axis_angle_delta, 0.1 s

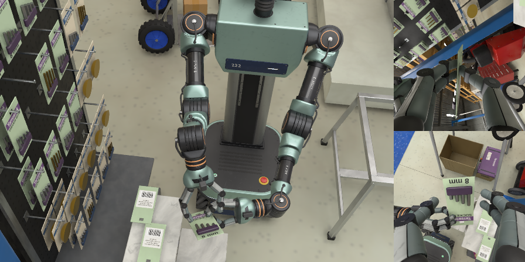R 736 -121 578, 48 24 -84, 40 -92 -3, 76, tips 0 -47 146, 12 46 147, -12 46 147. L 678 -108 462, 33 -94 7, 55 14 -82, 0, tips 0 6 145, 12 -8 146, -12 -7 146. Camera 1422 -76 1741, -65 -7 -76, -13 99 2

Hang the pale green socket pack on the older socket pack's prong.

right position: 1.1 0.6 -2.5; rotation: -0.34 -0.94 0.00 1.1; gripper: 7.7; thumb: 0.0 0.1 0.0; index: 0.0 0.1 0.0; middle: 0.0 0.1 0.0
left position: 0.0 0.0 0.0; rotation: 0.21 -0.98 0.03 0.1; thumb: 0.0 -1.7 -0.9; index: 0.0 1.8 -1.0; middle: 0.0 1.6 -0.8
